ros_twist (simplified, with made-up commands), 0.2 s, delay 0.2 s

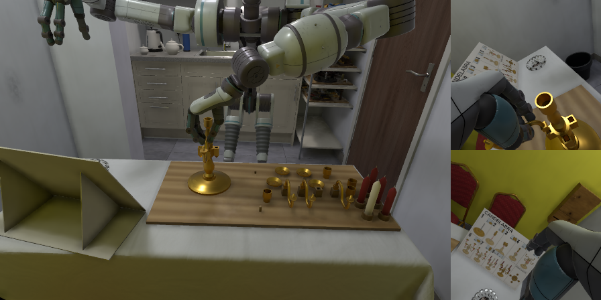R 605 -510 488, 0 0 -100, 100 0 0, 119, tips 21 -14 152, 30 130 154, 6 130 155. L 675 -78 217, -7 -3 -100, -17 99 -1, 3, tips 21 -46 153, 34 -69 154, 9 -70 154. Base. Camera 1419 96 565, -88 -14 -46, -16 99 1

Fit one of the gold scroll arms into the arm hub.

right_twist: {linear: {x: 0.000, y: 0.000, z: 0.000}, angular: {x: 0.00, y: 0.00, z: 0.00}}
right_gripper: {position: 0.119}
right_thumb: {thumb_x: 0.000, thumb_y: 0.000, thumb_z: 0.000}
right_index: {index_x: 0.000, index_y: 0.000, index_z: 0.000}
right_middle: {middle_x: 0.000, middle_y: 0.000, middle_z: 0.000}
left_twist: {linear: {x: -0.002, y: 0.003, z: -0.029}, angular: {x: 0.00, y: 0.00, z: 0.00}}
left_gripper: {position: 0.000}
left_thumb: {thumb_x: 0.000, thumb_y: 0.000, thumb_z: 0.000}
left_index: {index_x: 0.000, index_y: 0.000, index_z: 0.000}
left_middle: {middle_x: 0.000, middle_y: 0.000, middle_z: 0.000}
cmd_vel: {linear: {x: 0.000, y: 0.000}, angular: {z: 0.00}}
